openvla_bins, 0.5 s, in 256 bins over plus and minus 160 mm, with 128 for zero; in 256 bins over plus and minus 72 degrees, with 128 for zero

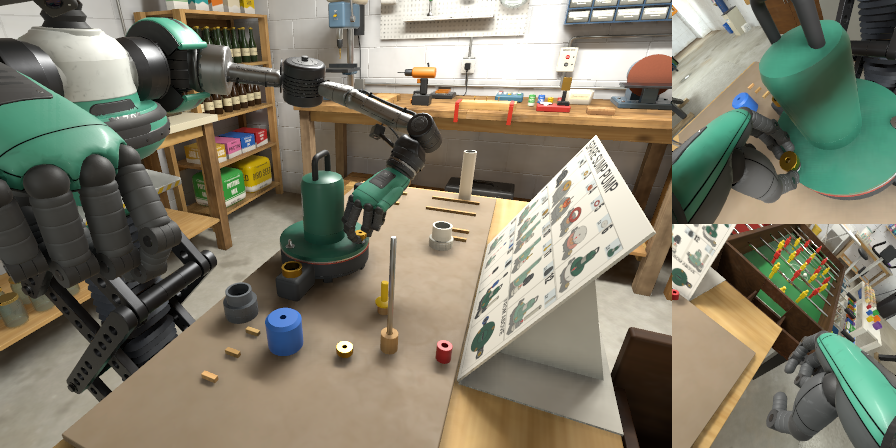R -143 35 239, 3 90 44, 94 13 -32, 14, tips 18 26 107, 17 68 108, 7 43 74, -10 41 66, -22 39 60. L 49 18 747, -13 86 50, 76 -23 60, 21, tips 14 -28 124, 24 -65 125, 6 -63 125, -10 -40 63, -21 -39 57. Base. Camera 1254, -3 -90 -43

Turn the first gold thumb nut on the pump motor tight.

128 128 128 128 128 128 38 128 128 128 128 128 128 128 128 128 128 128 128 128 128 128 128 128 128 125 57 93 36 129 121 126 127 133 127 128 131 127 128 128 129 128 128 129 128 128 128
